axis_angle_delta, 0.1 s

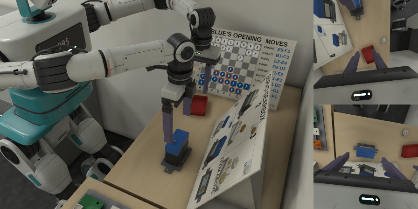R 544 12 146, 0 0 -100, 0 100 0, 128. L 525 231 144, 0 0 -100, -100 0 0, 50. Camera 793 -581 720, -38 70 -61, 89 46 -2

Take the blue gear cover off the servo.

right position: 0.0 -0.1 -2.2; gripper: 10.6
